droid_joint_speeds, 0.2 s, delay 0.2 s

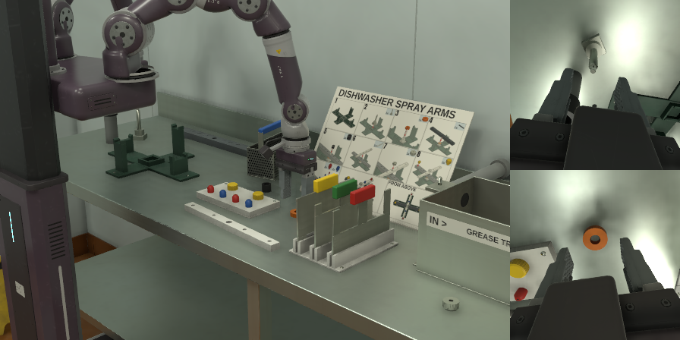R joints 49 55 30 81 0 14 -50, 316 -487 831, 0 0 -100, 0 -100 0, 62. L joints 26 44 23 86 1 26 -26, 442 368 928, 0 0 -100, 0 -100 0, 54. Torso joints 816. Base. Camera -941 -1703 1494, 64 70 -32, 73 -68 -2

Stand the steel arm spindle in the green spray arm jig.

[0.00, 0.00, 0.00, 0.00, 0.00, 0.00, 0.00, 0.34, 0.00, 0.32, 0.04, -0.21, 0.00, -0.14, 0.00, 0.43, 0.000, 0.000, 0.000, 0.00]
